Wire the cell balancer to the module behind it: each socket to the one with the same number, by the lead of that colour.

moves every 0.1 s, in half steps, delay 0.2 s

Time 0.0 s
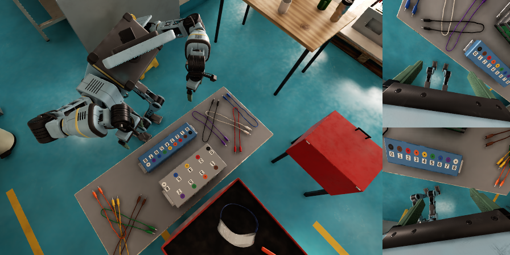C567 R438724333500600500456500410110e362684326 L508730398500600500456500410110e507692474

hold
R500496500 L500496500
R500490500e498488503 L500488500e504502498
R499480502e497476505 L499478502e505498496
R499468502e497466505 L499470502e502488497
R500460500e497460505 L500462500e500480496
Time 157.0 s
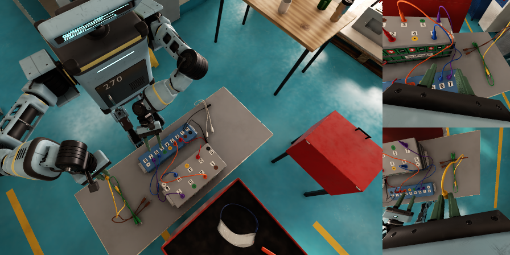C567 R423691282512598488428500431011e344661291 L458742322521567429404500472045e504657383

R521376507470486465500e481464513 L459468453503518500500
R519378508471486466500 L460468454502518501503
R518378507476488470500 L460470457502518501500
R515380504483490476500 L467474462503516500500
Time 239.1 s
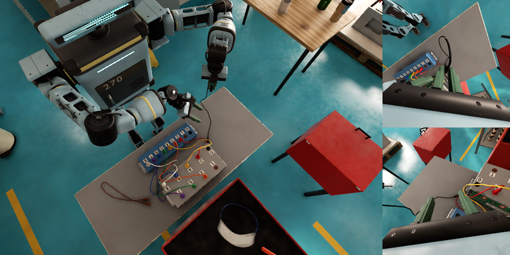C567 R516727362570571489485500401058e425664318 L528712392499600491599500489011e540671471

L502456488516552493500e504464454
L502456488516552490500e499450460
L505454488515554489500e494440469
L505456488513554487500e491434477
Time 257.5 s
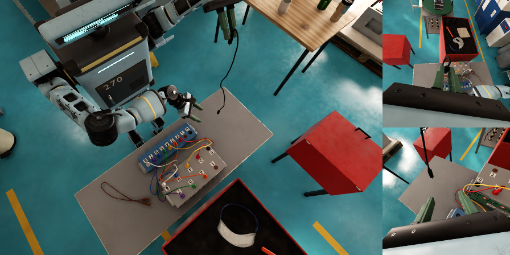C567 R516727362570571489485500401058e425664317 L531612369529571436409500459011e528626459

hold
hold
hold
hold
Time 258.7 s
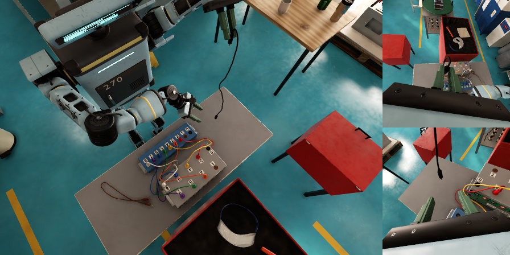C567 R516727362570571489485500401058e425664317 L531612369529571436409500459011e528626459

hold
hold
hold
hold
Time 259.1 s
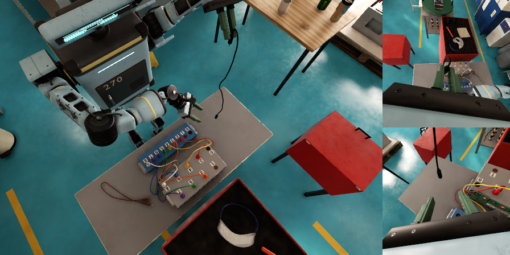C567 R516727362570571489485500401058e425664317 L531612369529571436409500459011e528626459

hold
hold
R517504501498500499497
R537508502498498499489e517506524
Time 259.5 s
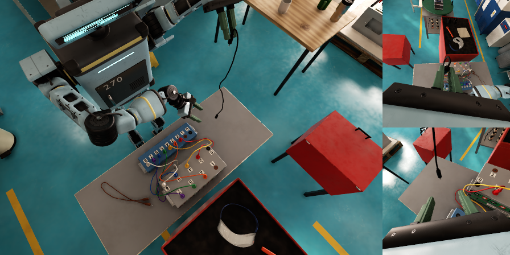C567 R516727362570571489485500401058e425664317 L531612369529571436409500459011e528626459

R557512503500498500500e526510534
R566510502502500501500e529514540
R558510501e528518536
R549502497e521512531 L500498500
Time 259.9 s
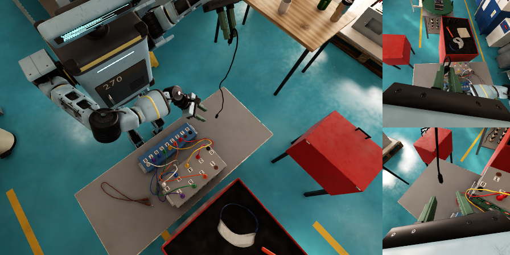C567 R523728363570571490486499401047e429665322 L530611369529571436409500459011e527625459

R539500496
R532500495
R518498497
hold
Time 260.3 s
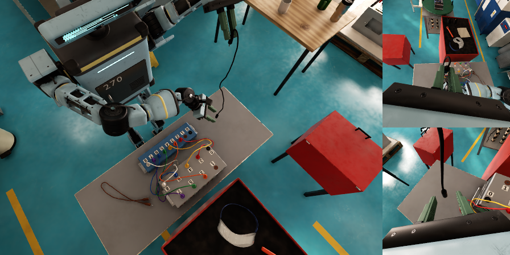C567 R535729362569571490486500401047e434668329 L531612368529571436409500459011e528626459

hold
R500500500500500500460
R500500500500500500460
R499500502500500500461
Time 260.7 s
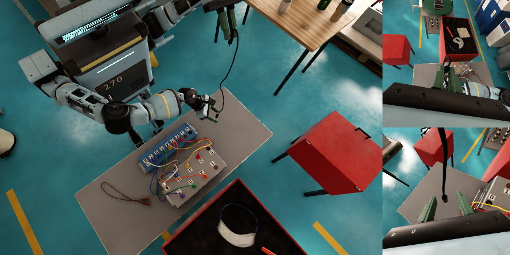C567 R537729362569571490486500401047e435669331 L531612368529571436409500459011e528626459

hold
R500500500
hold
R500500497 L502504501501500498500
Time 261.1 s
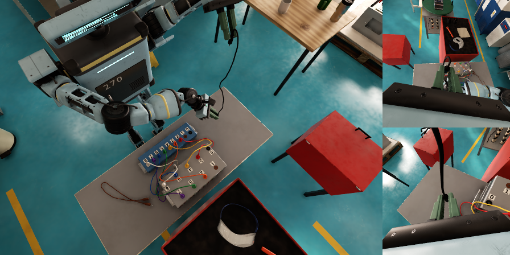C567 R537729362569571490486500401012e435669331 L531612368529571436409500459011e528626459

R497500485500506500500 L505522507504500501500
R491500470500512500500 L510544510507500504500
R487500450500520500500 L517572517512502505500
R483496432498526499500 L521592522516504508500
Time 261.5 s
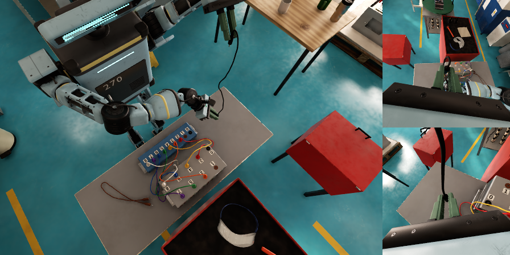C567 R537729361569571490485500401012e434669330 L531612369529571436409500459011e528626460

R479496418498530499500e483490476 L522602523518504510500
R476496410500534497500e483488476 L522604526519504508500
R474496412501534498500 L522604526519504508500
R477500418500532500500 L522606526519502508500
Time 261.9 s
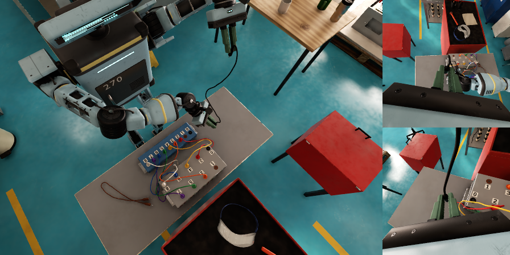C567 R533729347566571476466500406012e431668325 L535632373524580444408500460011e533636465

R482518436498526499500 L524604525521502507500e510540526
R489540457498518499500 L525604526521504507500e508538522
R494554479 L524606528519504508500e505536525
R499558494 L524606528519504508500
